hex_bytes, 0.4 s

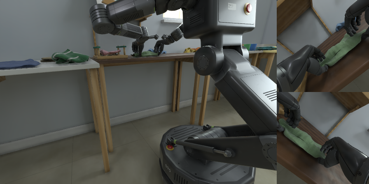R 159 40 1143, -26 89 38, -51 -46 73, 24, tips 15 27 124, 21 66 125, 4 66 125, -13 67 122, -27 68 110. L 6 41 1074, -10 88 46, 20 47 -86, 24, tips 15 -27 124, 21 -66 125, 4 -66 125, -13 -67 122, -27 -69 109. Base. Camera 848, -1 32 95, 100 3 0

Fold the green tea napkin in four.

79E7FC6988707C787E9C78007C780080083B80080083980080083980080082C80083D7FF66A71284D90783B7FF87A80080079880080078C80080078C8007FF78C800800800800
